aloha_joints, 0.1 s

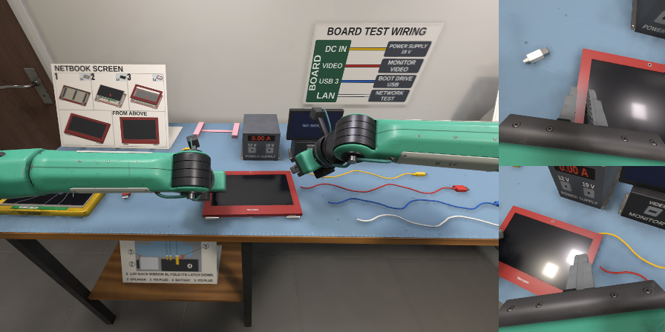R joints 108 47 -106 119 -109 52 48, 608 -123 938, 53 34 -78, 54 -84 0, 0. L joints 93 38 -96 122 -130 84 90, 592 120 880, 62 3 -78, 4 -100 0, 17. Torso joints 506. Base. Head 0 38. Camera 142 0 1310, 79 1 -61, 1 -100 0
[1.615, 0.656, -1.681, 2.121, -2.263, 1.464, 1.574, 0.15, 1.888, 0.820, -1.850, 2.072, -1.904, 0.916, 0.846, 0.00, 0.506, 0.000, 0.000, 0.000, 0.009, 0.657]

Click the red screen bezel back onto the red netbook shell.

[1.607, 0.659, -1.682, 2.121, -2.272, 1.456, 1.579, 0.00, 1.887, 0.820, -1.850, 2.072, -1.904, 0.915, 0.846, 0.00, 0.506, 0.000, 0.000, 0.000, 0.008, 0.657]
